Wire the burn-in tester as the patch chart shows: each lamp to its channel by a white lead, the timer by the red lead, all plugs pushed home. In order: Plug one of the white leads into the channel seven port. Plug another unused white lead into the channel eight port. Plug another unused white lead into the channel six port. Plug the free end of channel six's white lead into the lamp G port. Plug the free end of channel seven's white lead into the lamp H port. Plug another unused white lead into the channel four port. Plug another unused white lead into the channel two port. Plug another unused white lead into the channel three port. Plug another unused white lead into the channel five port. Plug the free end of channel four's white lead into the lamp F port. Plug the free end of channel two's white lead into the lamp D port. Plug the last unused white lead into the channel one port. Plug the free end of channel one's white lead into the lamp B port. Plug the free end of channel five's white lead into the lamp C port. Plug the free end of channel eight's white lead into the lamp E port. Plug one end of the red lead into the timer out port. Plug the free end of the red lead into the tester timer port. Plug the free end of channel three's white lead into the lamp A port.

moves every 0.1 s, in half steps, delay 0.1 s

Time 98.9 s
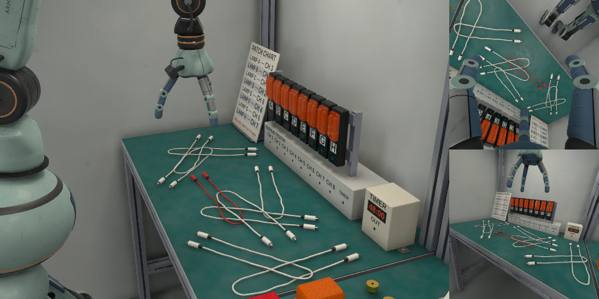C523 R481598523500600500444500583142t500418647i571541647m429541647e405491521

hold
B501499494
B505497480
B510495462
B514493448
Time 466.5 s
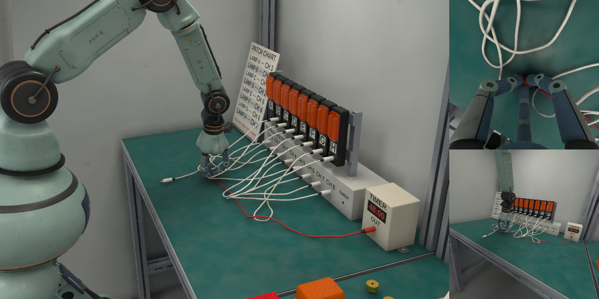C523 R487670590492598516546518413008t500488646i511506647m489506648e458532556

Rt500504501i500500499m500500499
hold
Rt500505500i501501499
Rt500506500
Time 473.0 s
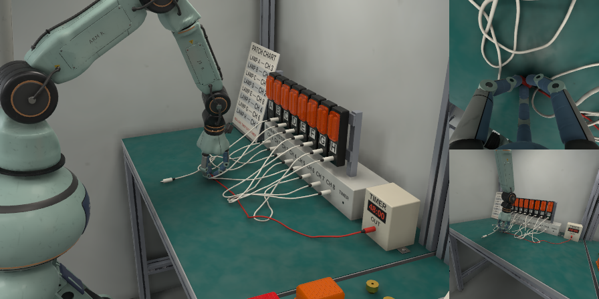C523 R487671589492598516546518413009t500488646i511506648m488507648e458532555

Rt500504500
Rt500504500
Rt500505500
hold
Rt500505500i501500500
Rt500506499
Rt500511494i489493493m512493493
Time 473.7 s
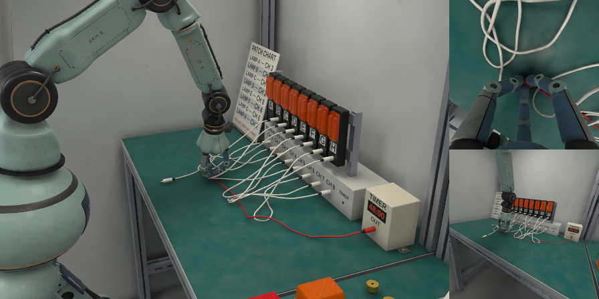C523 R487670590492598517546519413007t500491648i511506646m489507647e458532555

Rt500520488i477487484m523486484
Rt500526482i470483476m531482475
hold
Ri471487477m530487476
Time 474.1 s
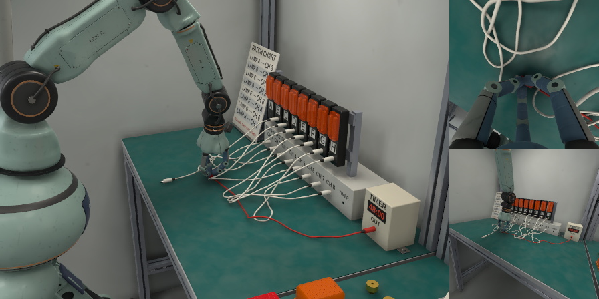C523 R487670590492598516546518413002t500492646i509501644m490500645e458532555

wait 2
R500510496
R499506494
R493506493
R484508488t500524484i472489479m528490479
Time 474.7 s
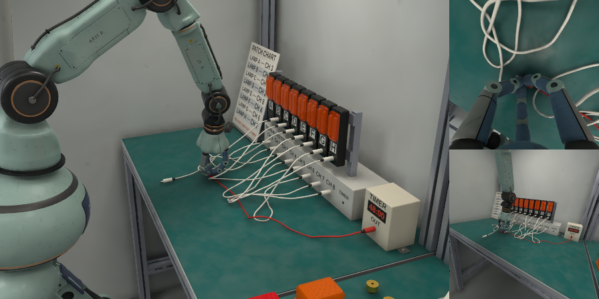C523 R487670590492598516546518413000t500493646i507499643m492498643e458531555

R473508483i476490481
R467508482t500525483i476489481
R461506480t500498500i501503504m501504503
R460502482t500498501
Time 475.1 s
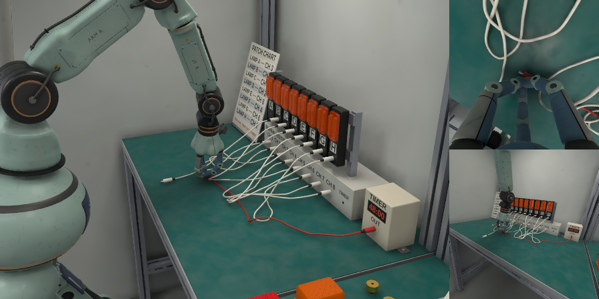C523 R481671586492598516546518413000t500494646i505502643m493501643e456529555

R463500484i500501503m502502503
R469500485i497499501m504500501
R480500490t500509496i489495494m511495494
R487500494t500520489i477488483m523488483
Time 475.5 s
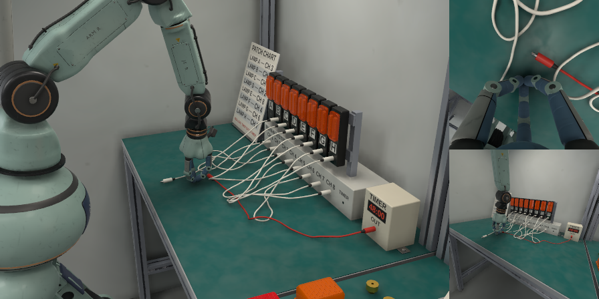C523 R474671583492598516546518413001t500490647i507504647m493503648e455527554

Rt500528481i468482470m532482470
Rt500522486i474485478m526486478
Rt500514491i482489486m518489486
R500498500t500507495i490494493m509494493
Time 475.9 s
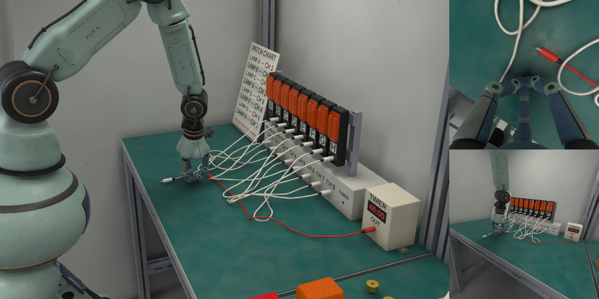C523 R473671582492598515546518413000t500494646i505503646m495503646e454526554

R500496500t500501499i498498498m502498498
R500496500t500500499i500499498m501499498
Rt500493500i506503500m494503500
Rt500485500i514507500m486507500
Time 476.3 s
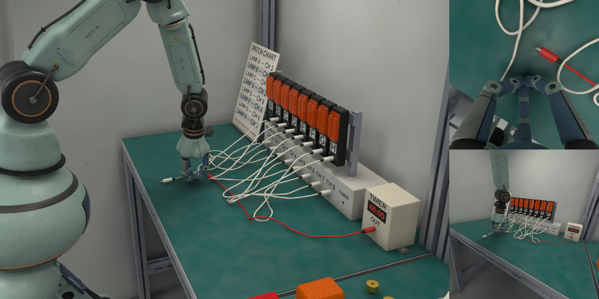C523 R473670582492598515546518413001t500490646i508504646m493503646e454526554

Rt500483501i516509501m484509501
hold
Rt500495500m494504500
Ri502502500
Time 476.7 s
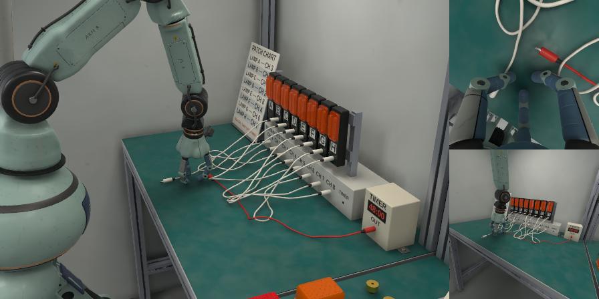C523 R473670582492598515546518413035t500474647i523512647m478512647e454526554

hold
R500494496i499500500
R504484490
R507476485t500505500i496498500m504499500
R509472482i495498500
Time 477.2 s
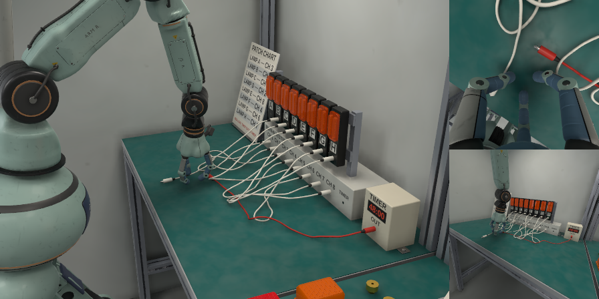C523 R473668581492598516546518413035t500474646i522512647m477512646e453523552

R509472482t500505500m504498500
R507480485t500502499i497499499m502499499
R504486493t500509496i489494494m511494495
R502492497t500502499i497498499m503499499
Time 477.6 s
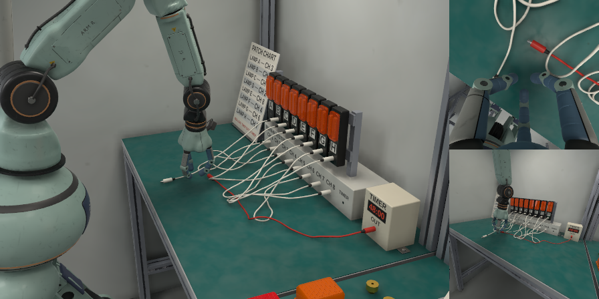C523 R475663578492598516546518413026t500480646i518511646m481511646e452520549

R501496498t500506498i492495497m508495497
Rt500509496i489493494m511493494
R501500498t500496502i505503502m496502502
Rm492504504
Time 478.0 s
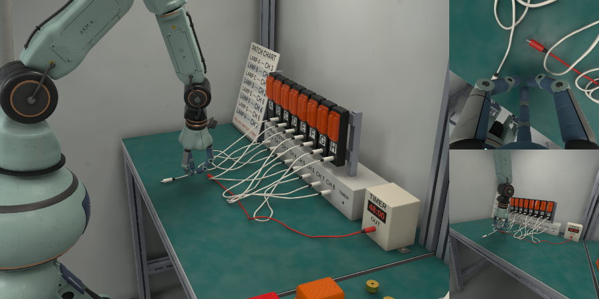C523 R475662577492598516546518413002t500489642i507504641m492504641e451519549

Ri510506505
hold
hold
R518492504507498504500t500498501i503501501m498502501
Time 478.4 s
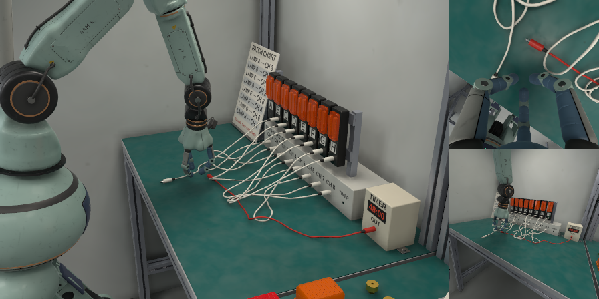C523 R475662577492598516546518413023t500480646i517510646m483509646e451519549

R537486509515496510500t500498500
R554492512521496511500
R559504515524496510500i501501500
R541510509518496509500
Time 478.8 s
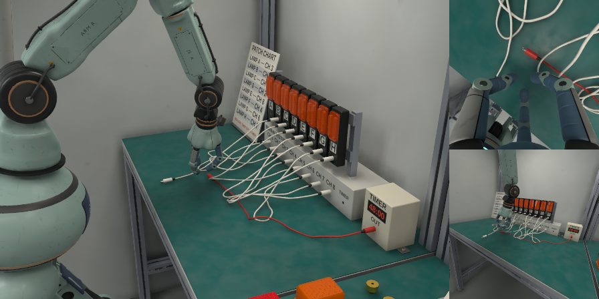C523 R484660580485595526547530417027t500478646i519510647m481511647e457524545

R518512504510498504500
R503506502503500502500
R502502501502500501500
hold
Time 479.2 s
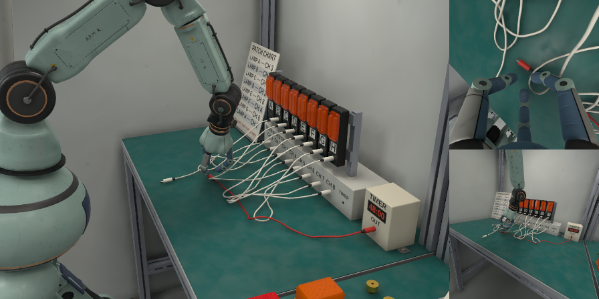C523 R487662581481593532547537420028t500478646i519511647m481511647e460527544

hold
hold
R496508514
R496516528500498500500
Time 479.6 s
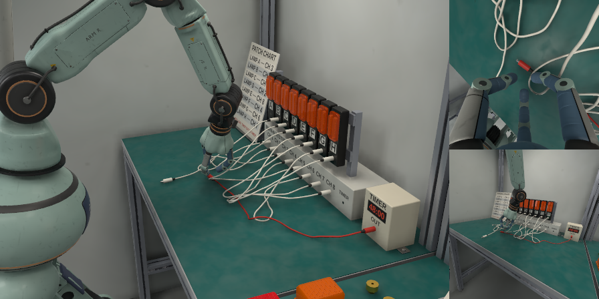C523 R487663582481593532547538420028t500478646i519511647m481511647e460528544

R497520536
R496522533
R497528520
R499532506
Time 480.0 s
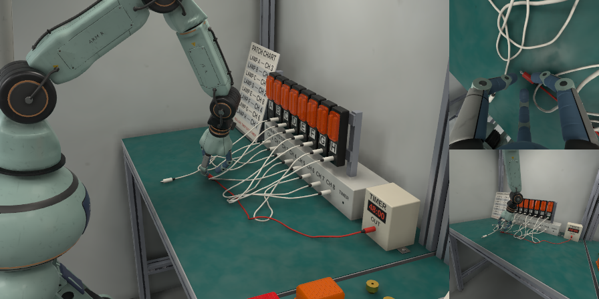C523 R486668588481593532548537420028t500478646i519511647m481511647e462532549

R502526501501500498500
R502516501
R500508500
Rm500501500
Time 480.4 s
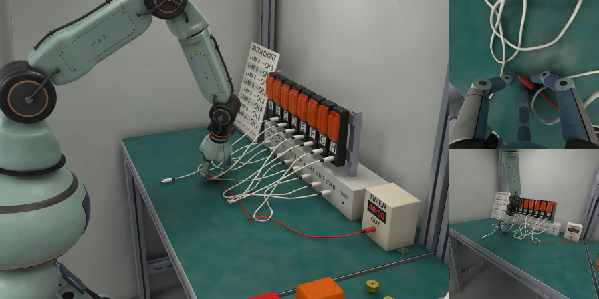C523 R487671588481593532548537421027t500478646i519510646m481509646e463535550

Rt500505500i496499500m504499500
hold
hold
Rt500505500i496499500m504499500
Ri496499500m504499500
